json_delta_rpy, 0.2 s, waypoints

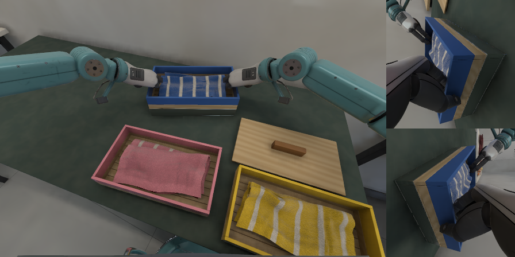R 655 -148 76, 65 0 -76, 0 100 1, 1, tips 16 38 124, 21 55 125, 5 55 125. L 655 150 74, 64 0 -77, 0 100 0, 1, tips 14 -38 124, 18 -54 125, 4 -54 126. Base. Head 0 55. Camera 184 0 468, 58 0 -82, 0 -100 0

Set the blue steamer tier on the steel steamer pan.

{"right": {"position": {"x": 0.1, "y": 0.0, "z": -0.2}, "rotation": {"roll": 0.0, "pitch": 0.1, "yaw": -0.1}, "grip": 0.00, "thumb": {"thumb_x": 0.5, "thumb_y": 2.5, "thumb_z": -1.0}, "index": {"index_x": 0.0, "index_y": -1.0, "index_z": -0.5}, "middle": {"middle_x": 0.0, "middle_y": -1.0, "middle_z": -1.0}}, "left": {"position": {"x": 0.2, "y": 0.1, "z": 0.1}, "rotation": {"roll": 0.0, "pitch": 0.1, "yaw": 0.1}, "grip": 0.00, "thumb": {"thumb_x": 0.0, "thumb_y": -2.4, "thumb_z": -1.0}, "index": {"index_x": 0.3, "index_y": 2.0, "index_z": -0.4}, "middle": {"middle_x": -0.1, "middle_y": 1.0, "middle_z": -0.5}}}
